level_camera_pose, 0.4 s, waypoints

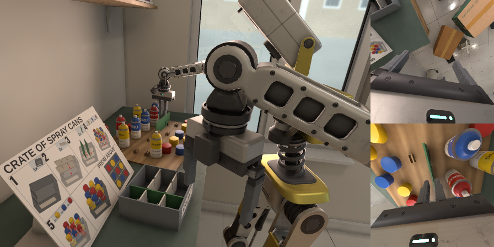R -94 459 1246, -1 100 -4, -94 0 33, 14. L 64 258 327, 0 100 0, 68 0 -73, 110. Base. Camera 566, 2 38 92, 100 -6 0
R476615562499600496406500533014 L516564332500600500568500427110 B500500500

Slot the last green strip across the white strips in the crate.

R477625563500600500405500532014
